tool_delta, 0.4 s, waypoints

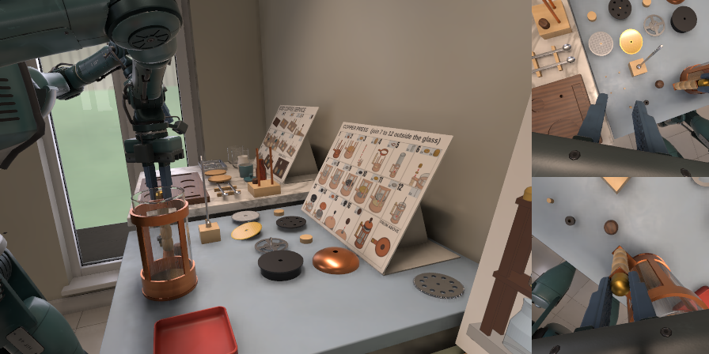R -238 198 700, 1 100 0, 96 -1 -29, 22. L -275 55 921, 41 91 -9, -23 1 -97, 32. Base. Camera 367, -1 24 97, 100 6 0

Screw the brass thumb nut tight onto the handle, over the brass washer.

R500500500500500612491 L500500500 B500500500
